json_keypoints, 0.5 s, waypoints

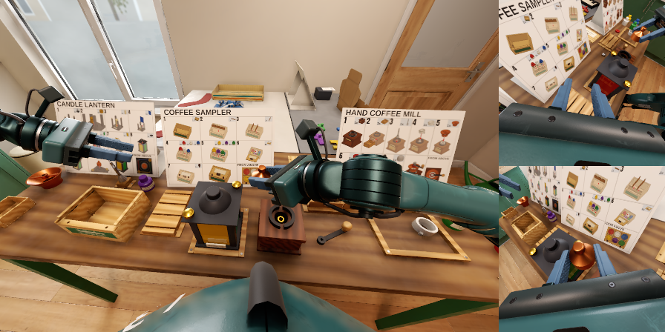R 389 -4 234, 57 63 -53, 75 -67 0, 42. L 425 331 258, 39 -74 -55, -88 -47 0, 36. Base. Camera 114 6 499, 76 5 -65, 7 -100 0
{"right": {"points": [320.8, -80.0, 296.8, 365.7, 16.7, 233.7, 411.7, -24.4, 233.6]}, "left": {"points": [377.6, 419.9, 324.3, 400.1, 318.5, 258.1, 449.2, 344.5, 258.4]}, "base": [0.0, 0.0, 0.000]}

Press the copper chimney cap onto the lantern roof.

{"right": {"points": [311.5, -9.8, 297.1, 346.5, 89.3, 233.6, 389.6, 60.6, 233.7]}, "left": {"points": [377.2, 420.6, 324.9, 399.7, 319.1, 258.8, 448.8, 345.0, 259.0]}, "base": [0.1, 0.2, 0.000]}
